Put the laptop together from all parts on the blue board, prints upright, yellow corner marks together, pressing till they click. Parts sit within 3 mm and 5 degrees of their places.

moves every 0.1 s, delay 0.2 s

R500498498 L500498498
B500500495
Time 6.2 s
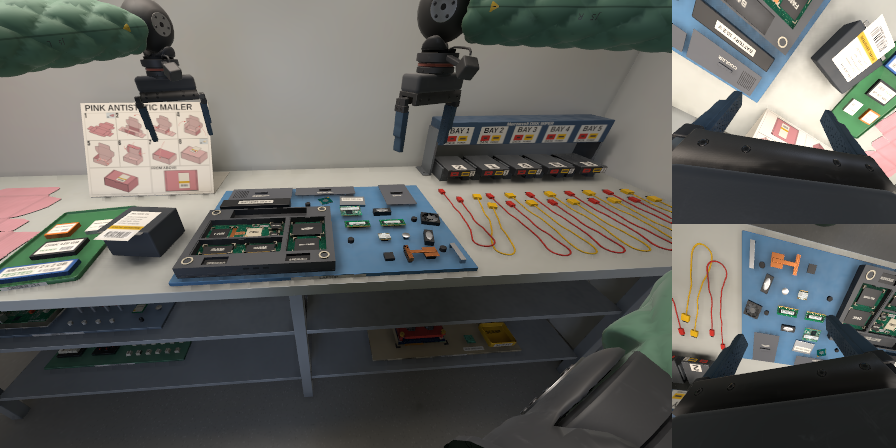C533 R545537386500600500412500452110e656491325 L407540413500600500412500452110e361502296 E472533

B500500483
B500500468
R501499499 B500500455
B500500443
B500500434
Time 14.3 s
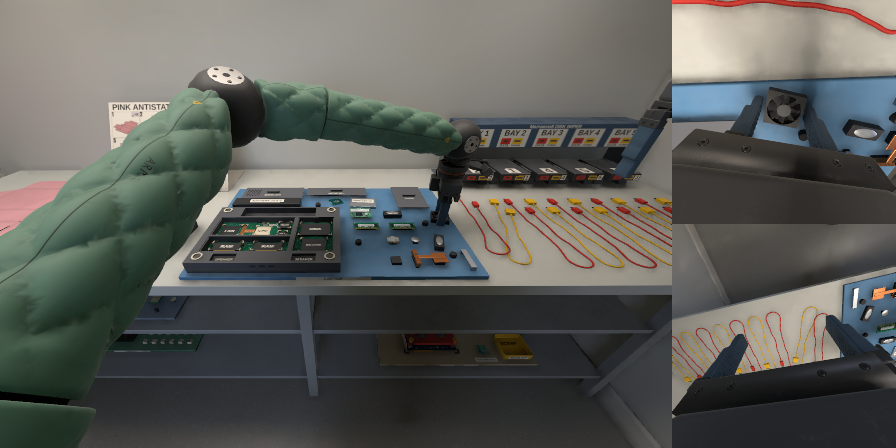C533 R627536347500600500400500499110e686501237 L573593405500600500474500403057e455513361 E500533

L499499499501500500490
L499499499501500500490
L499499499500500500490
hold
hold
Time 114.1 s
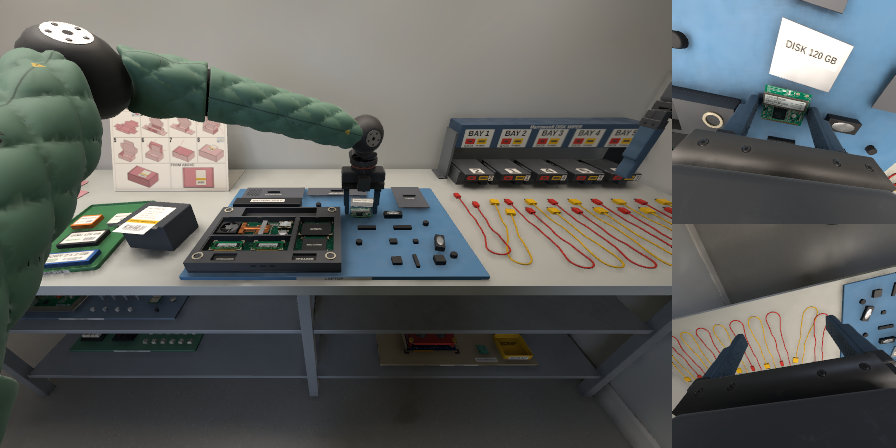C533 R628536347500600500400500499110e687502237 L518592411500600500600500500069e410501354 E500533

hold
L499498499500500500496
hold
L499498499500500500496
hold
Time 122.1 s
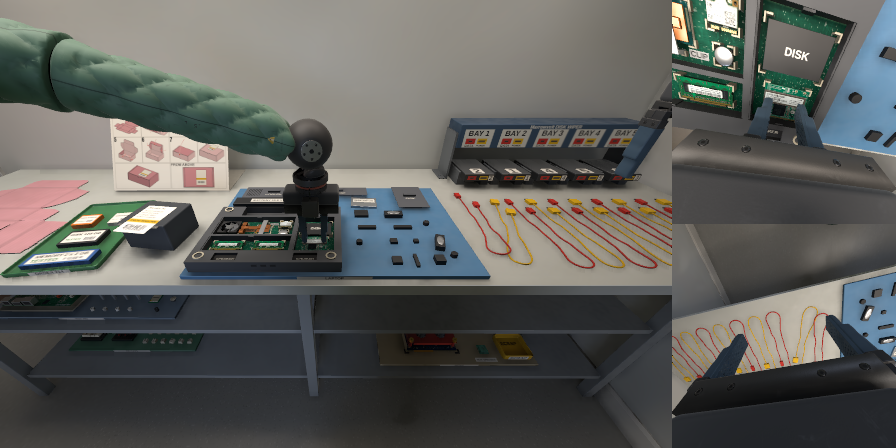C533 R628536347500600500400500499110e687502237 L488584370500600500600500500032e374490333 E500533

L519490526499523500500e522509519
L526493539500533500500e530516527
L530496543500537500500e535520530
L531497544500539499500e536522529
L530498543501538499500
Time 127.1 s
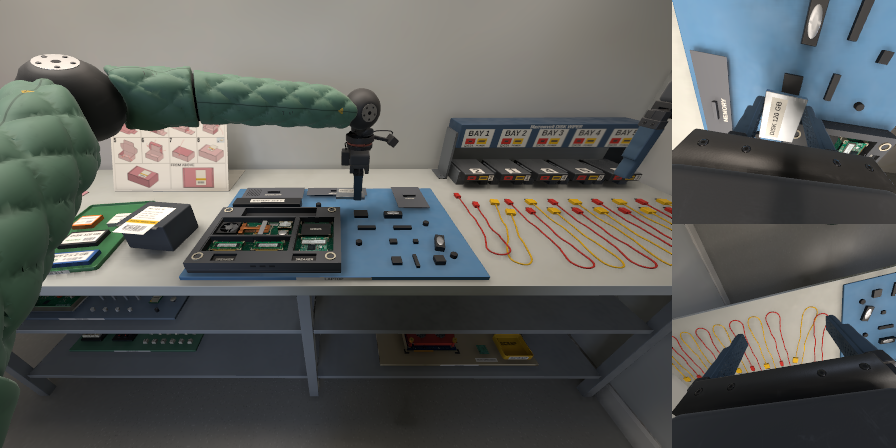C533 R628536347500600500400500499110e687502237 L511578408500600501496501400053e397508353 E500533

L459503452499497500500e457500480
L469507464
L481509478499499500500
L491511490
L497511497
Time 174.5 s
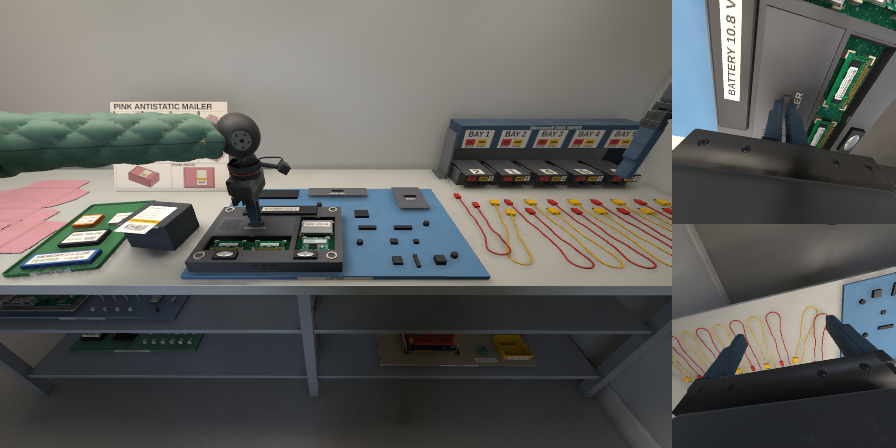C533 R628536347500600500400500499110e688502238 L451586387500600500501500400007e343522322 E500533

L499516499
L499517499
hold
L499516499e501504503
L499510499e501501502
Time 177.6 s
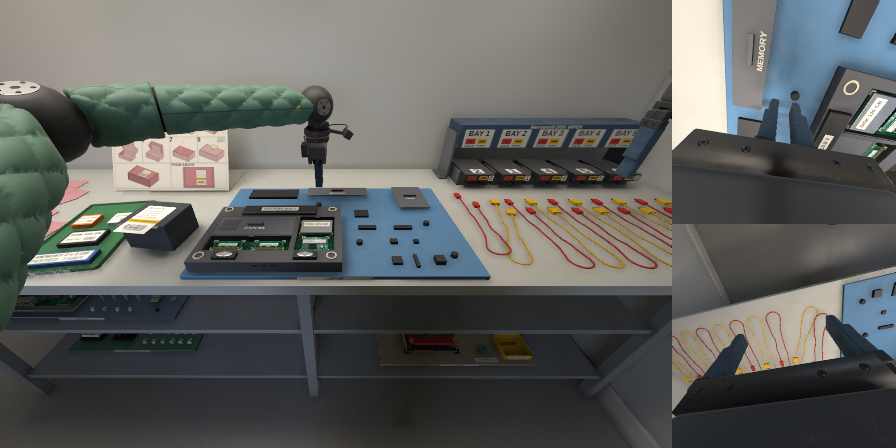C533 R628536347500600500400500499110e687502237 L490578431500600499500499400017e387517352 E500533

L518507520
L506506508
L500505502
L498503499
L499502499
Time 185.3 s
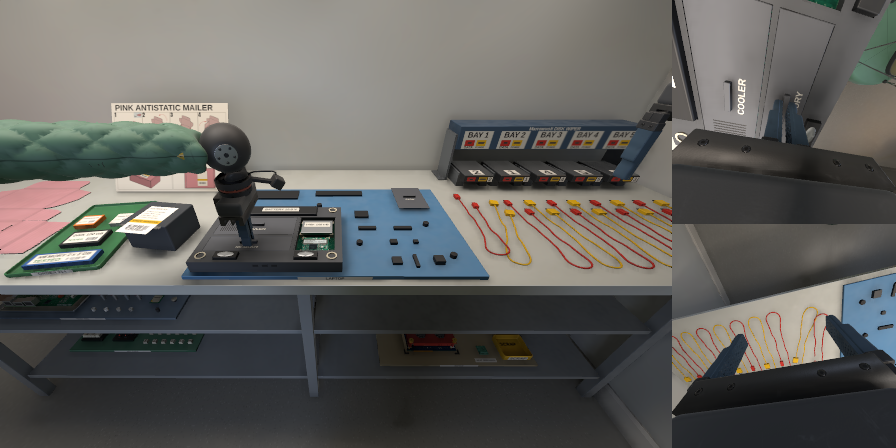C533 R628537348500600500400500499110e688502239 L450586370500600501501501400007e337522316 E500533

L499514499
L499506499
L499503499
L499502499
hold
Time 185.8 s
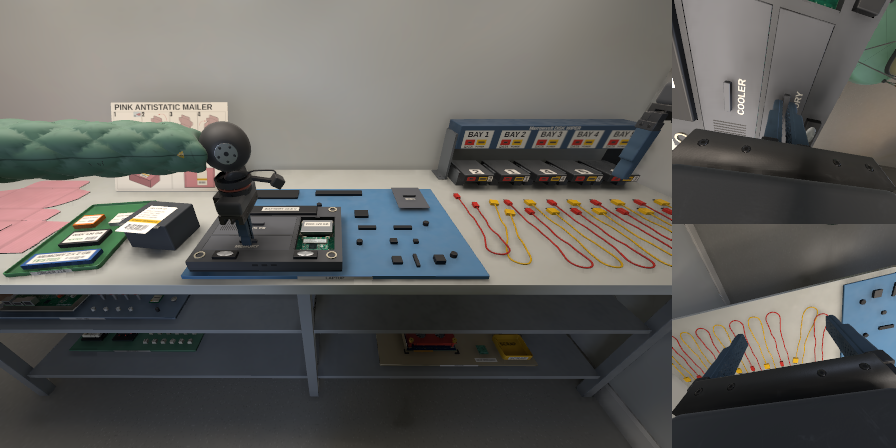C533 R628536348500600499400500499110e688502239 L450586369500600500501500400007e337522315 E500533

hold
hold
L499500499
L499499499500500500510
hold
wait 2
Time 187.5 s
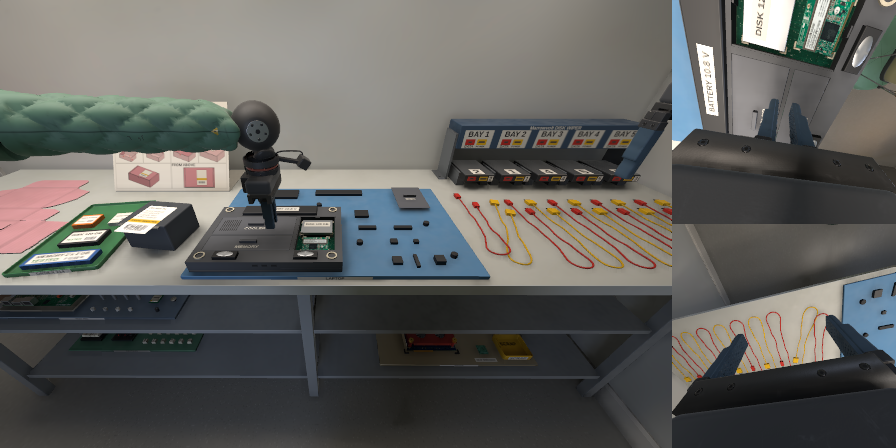C533 R629536347500600500400500499110e688502238 L466579379500600499501499400017e349515325 E500533

L549498529e552496535
L550498529e553498533
L551499530e555501531
L550499530e555503528
L550499529e556505526
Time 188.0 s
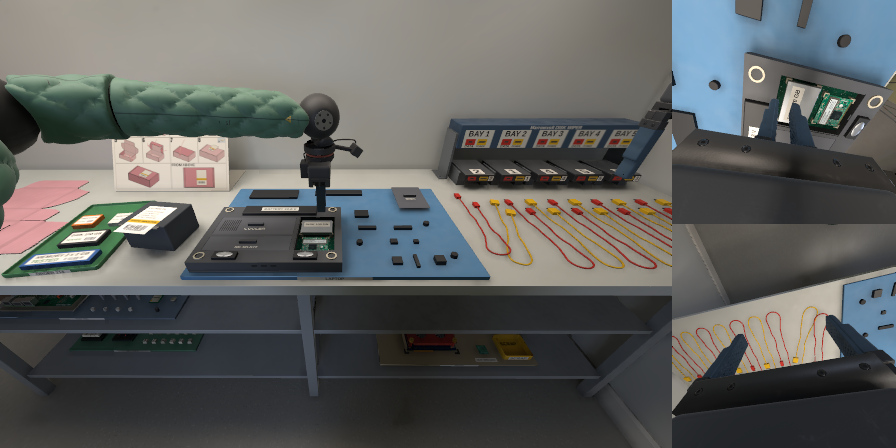C533 R628536347500600500400500499110e688502237 L494578395500600499501499400017e376512345 E500533

L549499529e556506523
L549499529e559507521
L549499530
L550498531
L549499530
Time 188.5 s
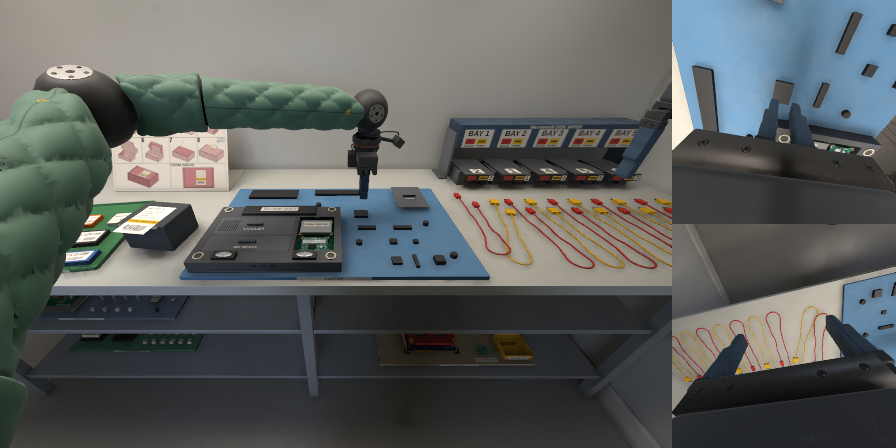C533 R628536347500600500400500499110e687502237 L522578412500600499501499400017e405513357 E500533

L551500530
L550501530
L548502529
L534504521502501499500
L521506513
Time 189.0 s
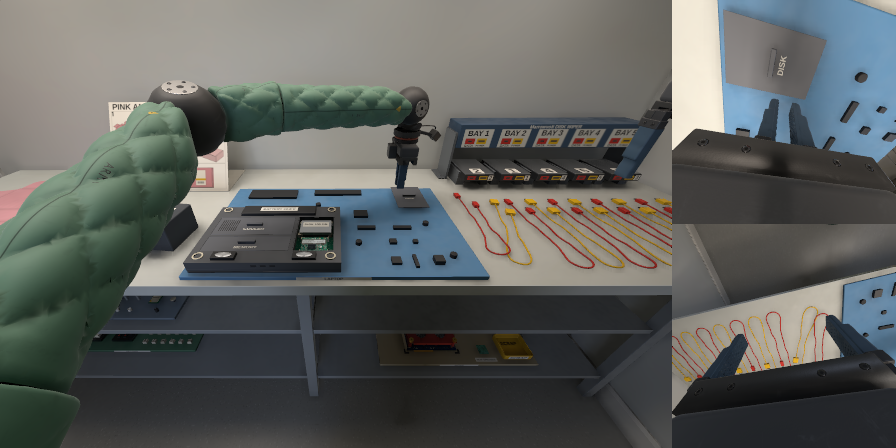C533 R628536347500600500400500499110e687502237 L550579429500600499501499400017e438518363 E500533

L506505506
L500505502
L498503500
L499502499500500500500
hold
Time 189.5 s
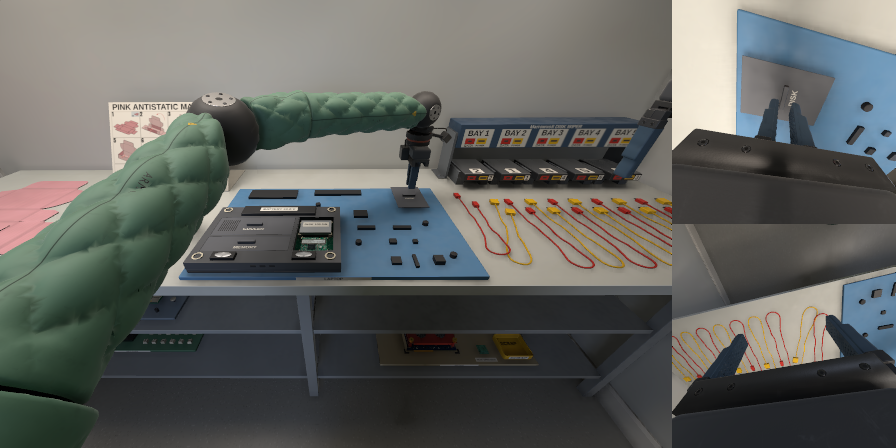C533 R627536347500600500400500499110e686501237 L558583434500600500500500400017e451522364 E500533

hold
hold
hold
hold
L499505498
L498512498
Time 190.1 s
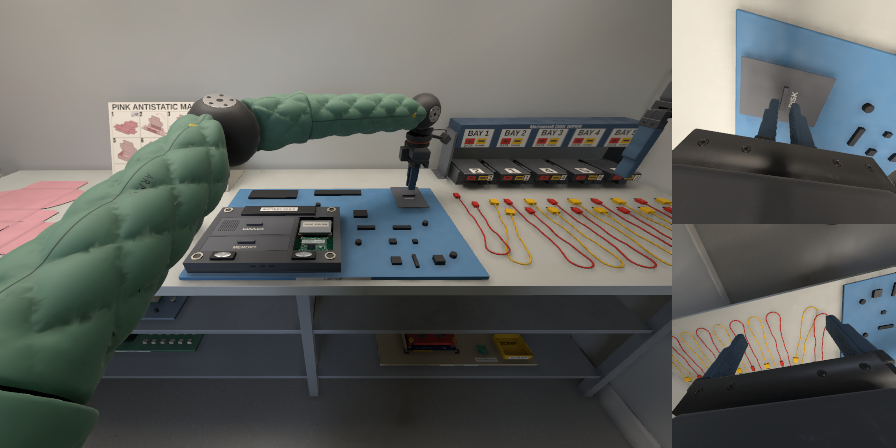C533 R627536347500600500400500499110e687502237 L558583434500600500500500400017e451523364 E500533

L498514499500499500500
L498512500e510509501
L499508499
L499504498
L499502499
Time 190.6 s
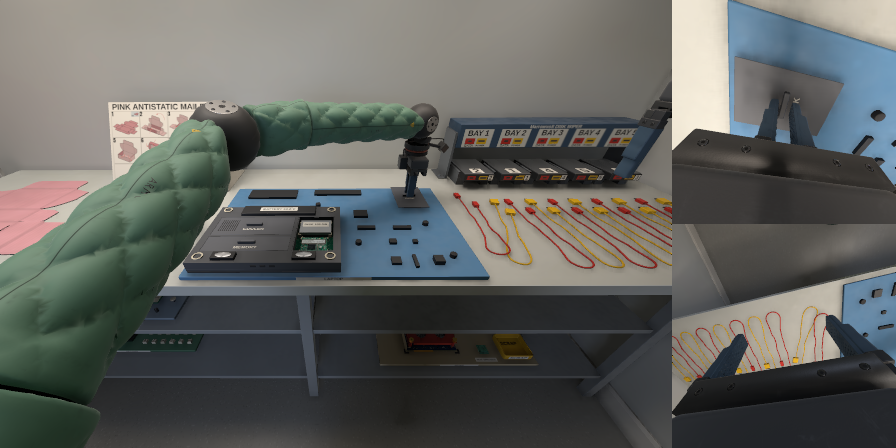C533 R627536347500600500400500499110e687502237 L558590434500600500501500400017e451525365 E500533

hold
L499499499
L499499499500500500483
hold
hold
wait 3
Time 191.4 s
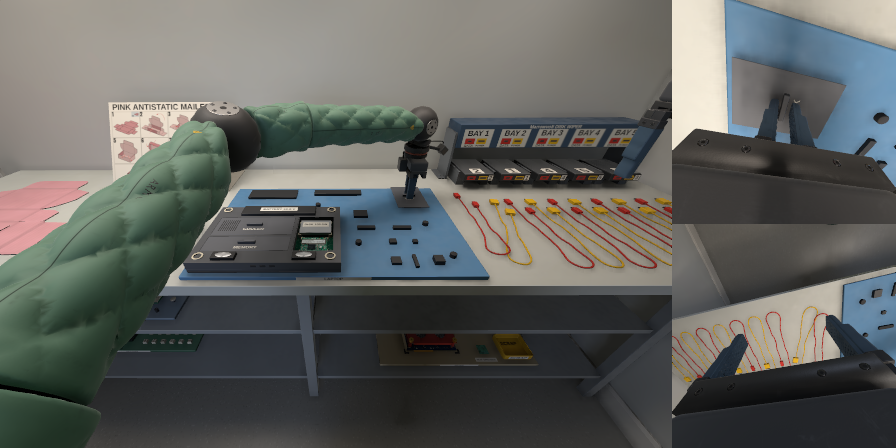C533 R627536347500600500400500499110e687502237 L558591434500600500501500400017e451526365 E500533

hold
hold
L499495499
L499488499
L499477499
L498470497
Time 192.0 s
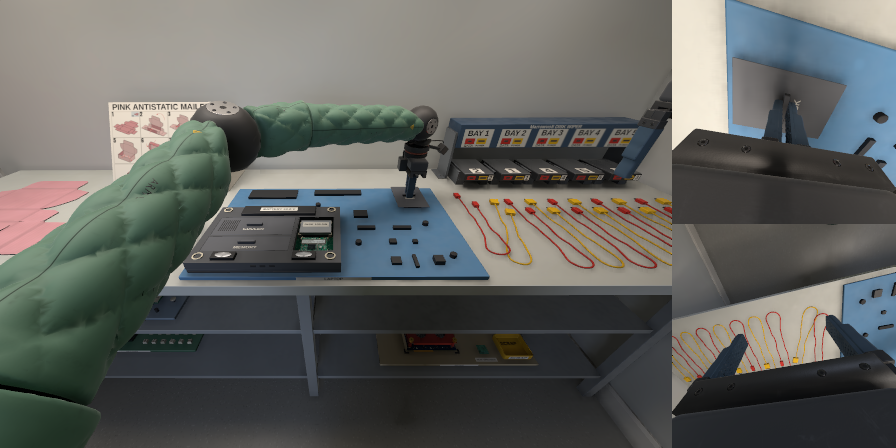C533 R627536347500600500400500499110e686502237 L558589434500600500501500400007e451525364 E500533

L492474493
L483483487
L468489477
L457492467499500501500
L451494462
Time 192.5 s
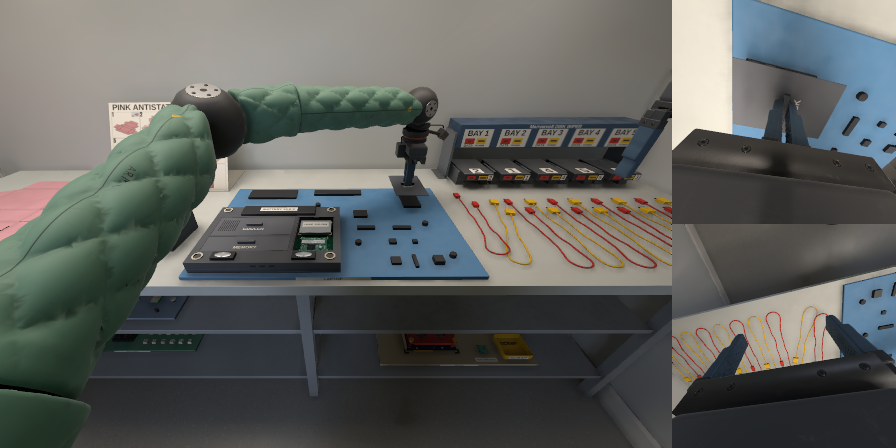C533 R627536347500600500400500499110e686502237 L550579429500600501501501400007e440518363 E500533

L450496460
L450497460499500501500e449494491
L452498462498500501500e454494489
L452499462
L450500461499500501500
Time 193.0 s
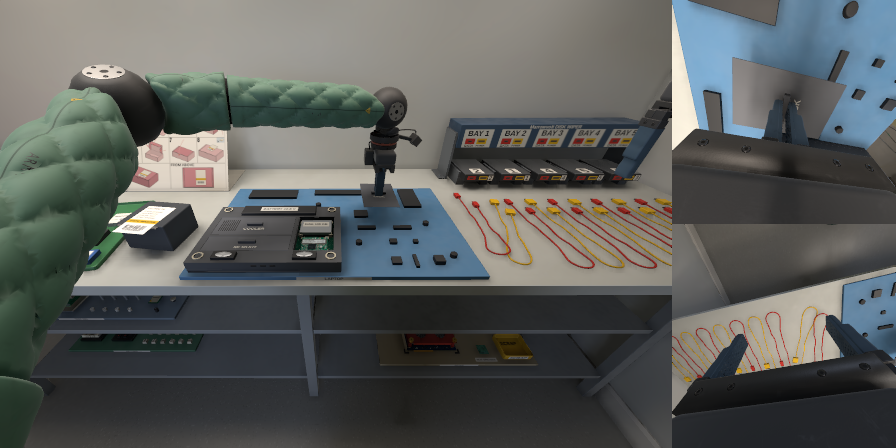C533 R628536347500600500400500499110e687502237 L525577408499600500501500400007e409511358 E500533

L451499462499500501500
L450500461
L451501461498500501500e456500480
L453503463
L465505472499500501500
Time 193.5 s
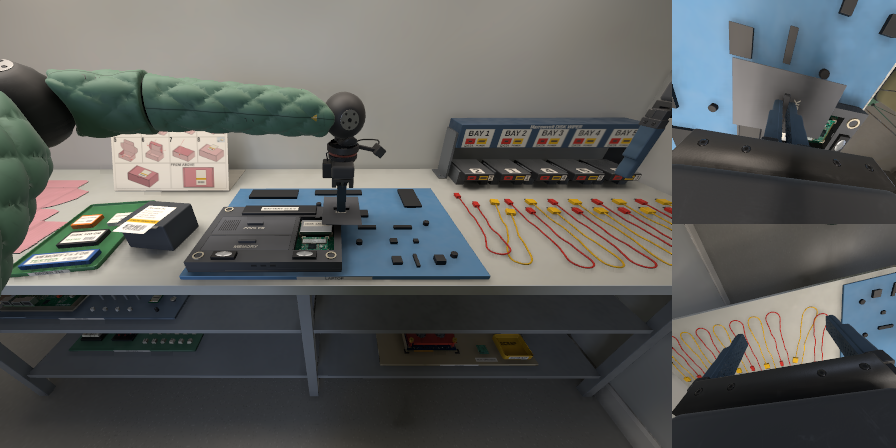C533 R628536347500600500400500499110e687502237 L501578389498600499501499400007e386510350 E500533

L477507482
L490508492
L497507498
L499505500
L499502499
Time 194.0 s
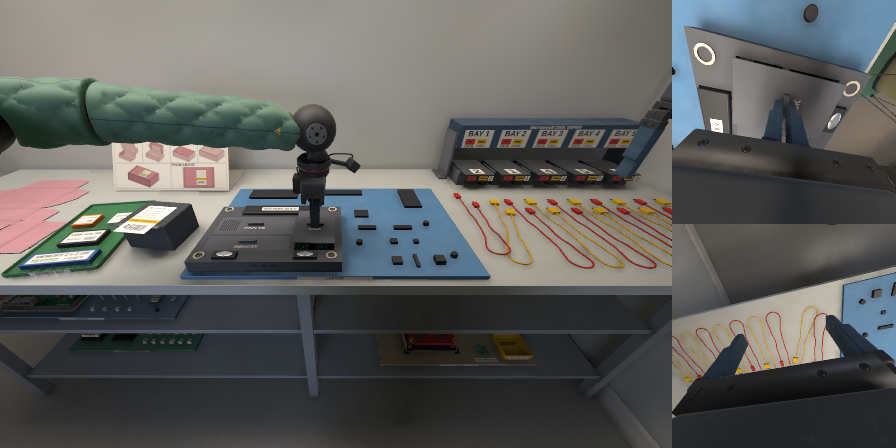C533 R628536347500600500400500499110e688502238 L488582379497600498501498400007e371512342 E500533

hold
hold
L499499499
hold
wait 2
L499501499
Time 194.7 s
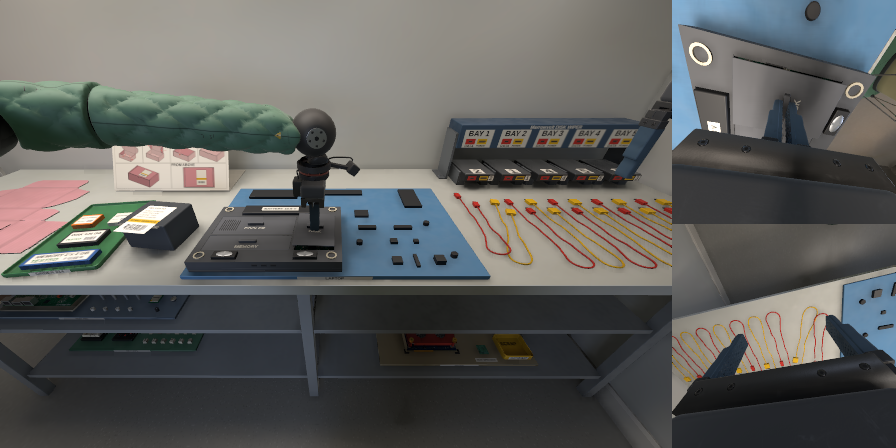C533 R628536347500600500400500499110e687502237 L488583379497600497501497400007e370513342 E500533

L499503499
L499503499
L499502499
L500501499
L501499499
L501499499500500498500
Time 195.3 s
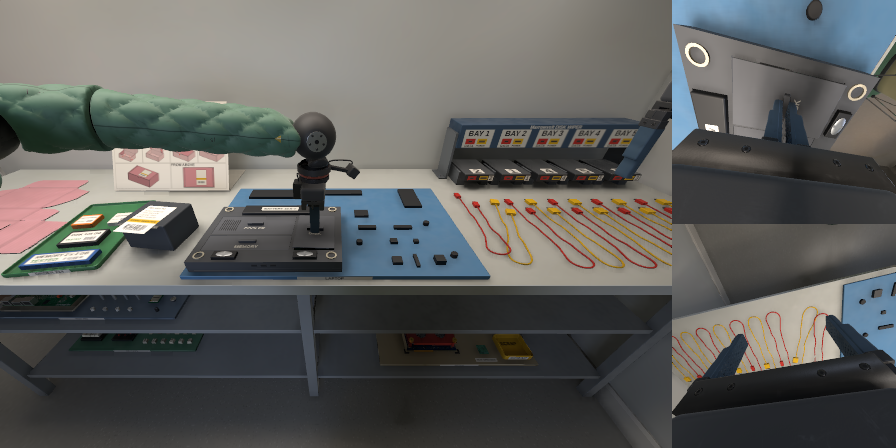C533 R628536347500600500400500499110e687502237 L488585379497600497501497400007e370514342 E500533

L500500499500500497500
L500500500500500497500
L500499501
L500500500502500499500
L500500500503500500500
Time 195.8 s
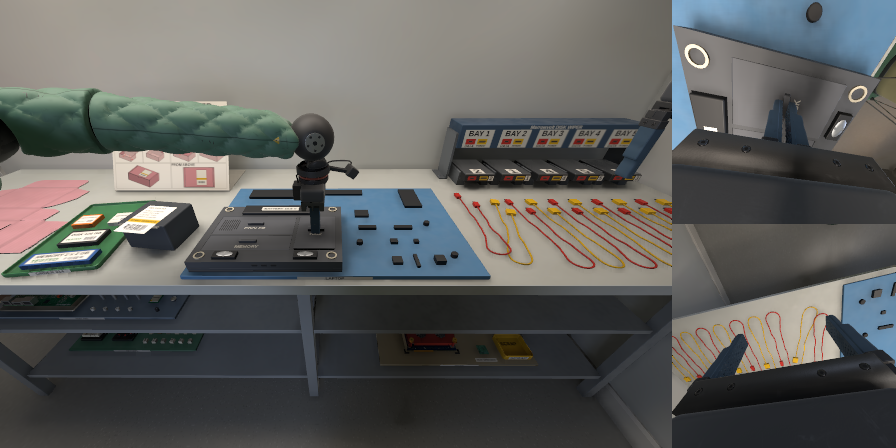C533 R628536347500600500400500499110e688502237 L489585379500600497501497400007e370515342 E500533

L499500499
L499500499501500499500
L499503499e503501502
L499507499
L499511499
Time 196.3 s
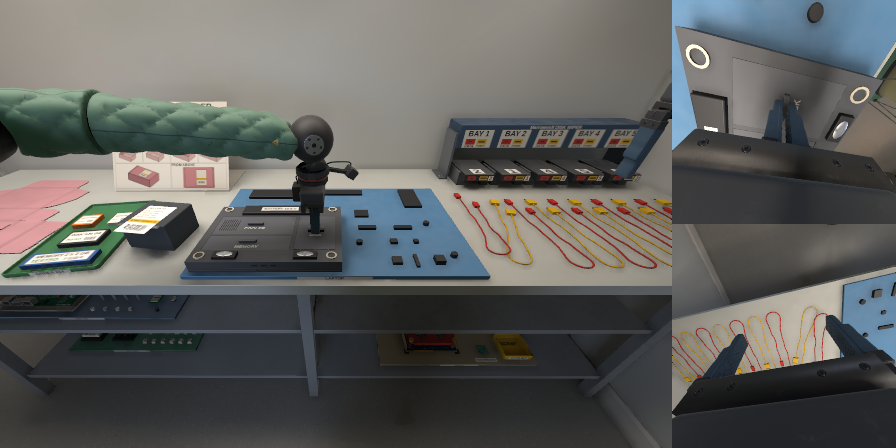C533 R628536347500600500400500499110e688502238 L488586380500600500501500400007e369515342 E500533

L499515499
L500516499
L500517499
hold
hold
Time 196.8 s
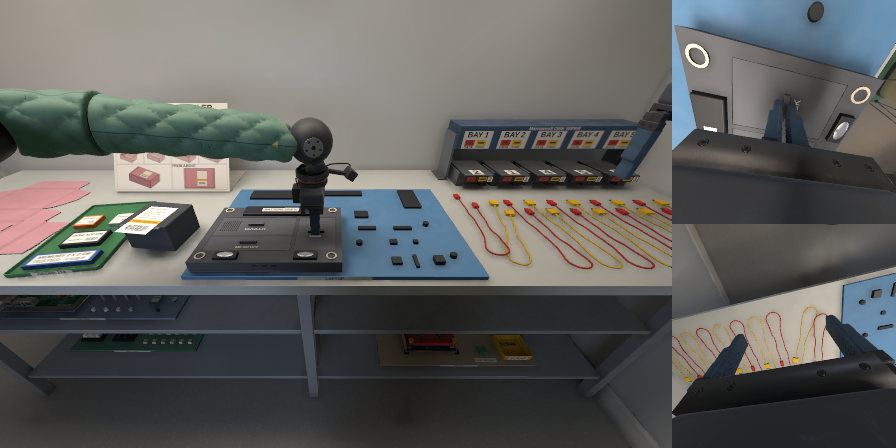C533 R628537348500600500400500499110e688502239 L488586380500600500501500400007e369515343 E500533

L499510499
L499503499500500500500
L499502499
hold
hold
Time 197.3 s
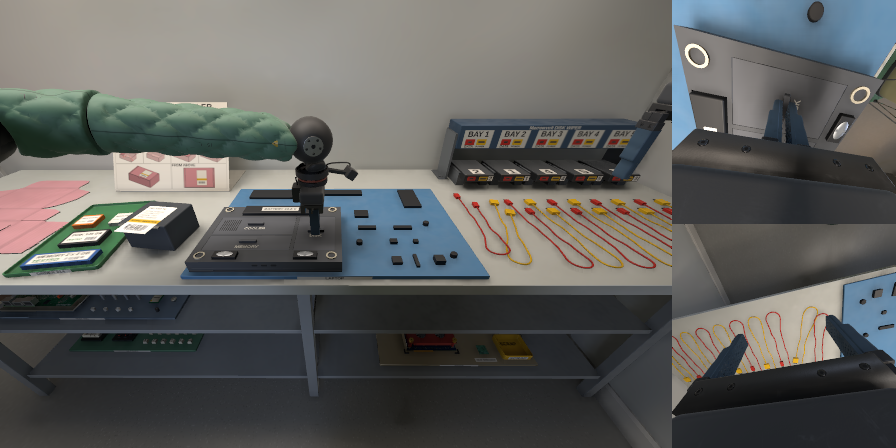C533 R628537348500600499400500499110e687502238 L488586380500600500501500400007e369515342 E500533

hold
L500500499
L500499499500500500510
hold
hold
L499499499
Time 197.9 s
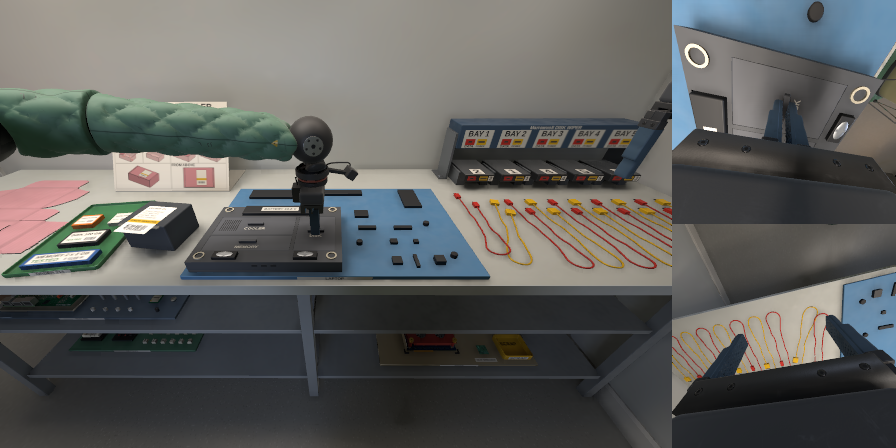C533 R628536347500600500400500499110e688502238 L488586379500600500501500400011e369515342 E500533

L499497499
L499491499
L499486500501500500508
L498485506
L498486516
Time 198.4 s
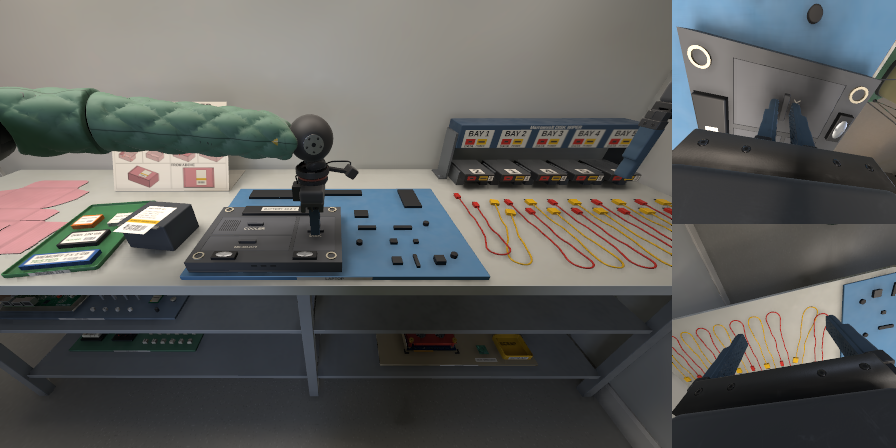C533 R628536347500600500400500499110e688502237 L488585379500600500501500400017e369514341 E500533

L499489533e512501508
L499493547e517502511
L498497553e520506514
L498498554500500500500e521508515
L498500553e524509516
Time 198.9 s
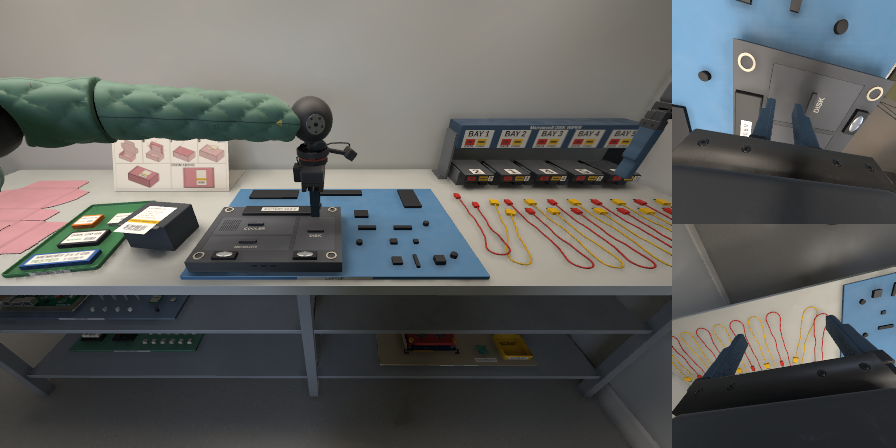C533 R628536347500600500400500499110e687502238 L488578396500600500501500400025e374513344 E500533

L498503551e524511516
L498506537e519511513
L498509524
L499511511
L499510502
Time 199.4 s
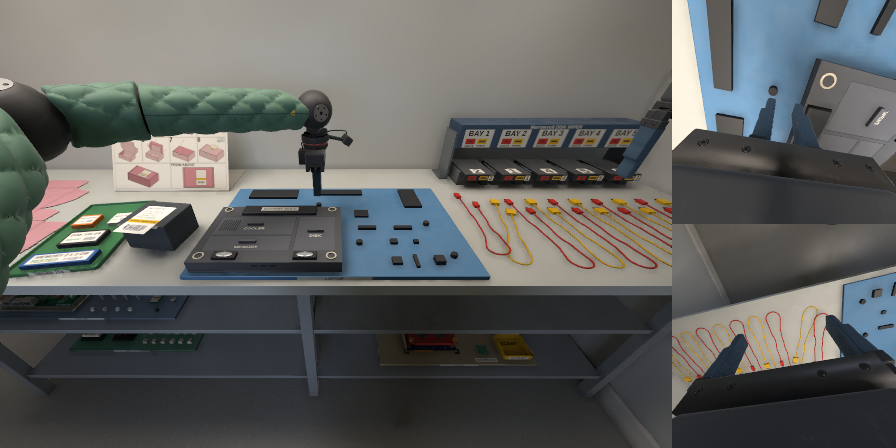C533 R628536347500600500400500499110e687502237 L487580420500600499501499400025e382516349 E500533

L499507498
L499504499
hold
hold
hold
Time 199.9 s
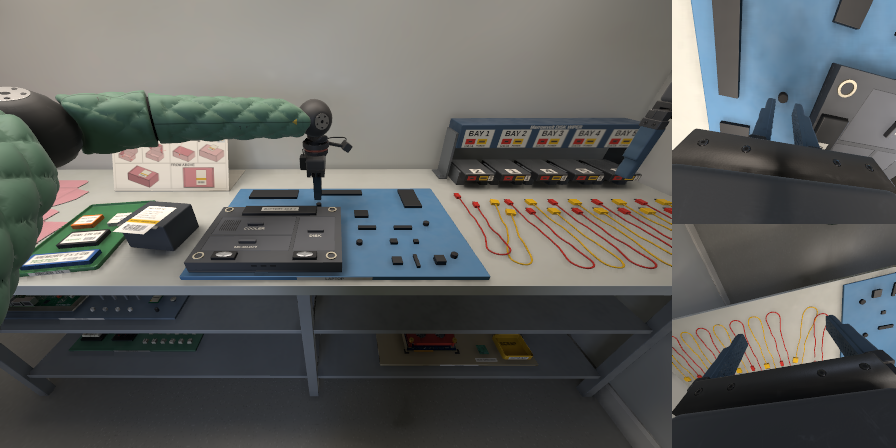C533 R628536347500600500400500499110e688502237 L487585423500600500501500400025e383519351 E500533

L499505499
L500512499
L500515499
L499512500
L499508499
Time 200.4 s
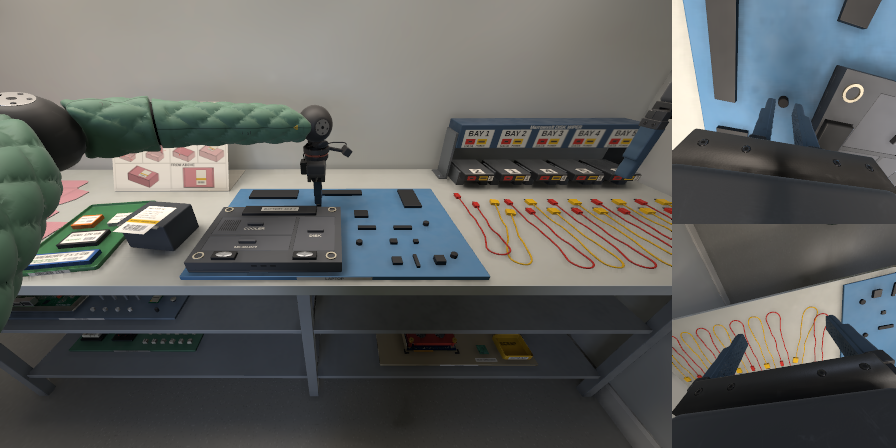C533 R628536347500600500400500499110e687502237 L487589423500600500501500400025e383521351 E500533

L499504498
hold
L499499499
L499499499500500500475
hold
hold
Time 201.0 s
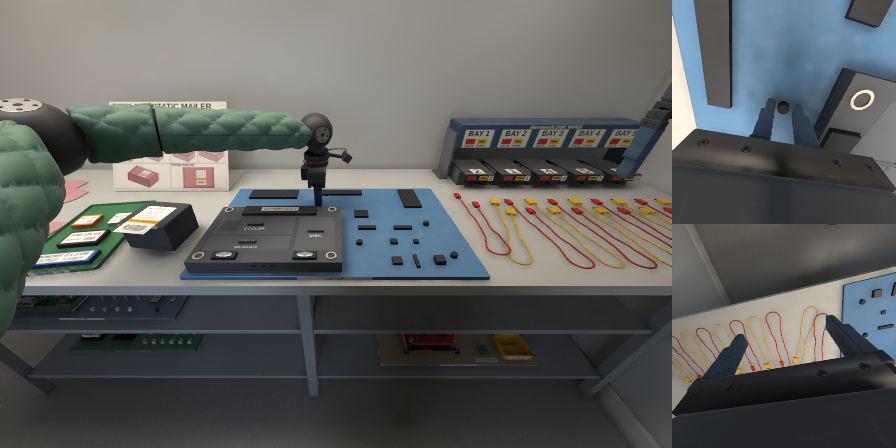C533 R628536347500600500400500499110e688502237 L487593423500600500501500400025e383523352 E500533

hold
hold
hold
L499493499
L499486499
L499475499e506490500
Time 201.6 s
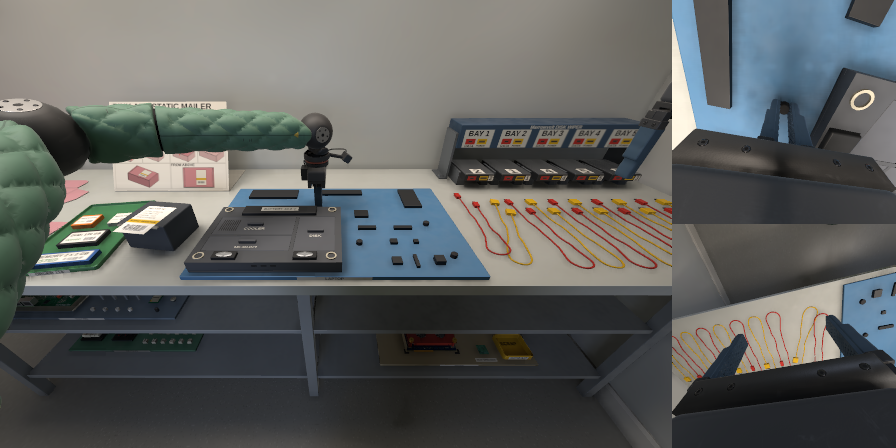C533 R628536347500600500400500499110e687502237 L487593423500600500501500400013e383523352 E500533

L498467499e506486499
L491470497
L481481493
L463490488
L446492484
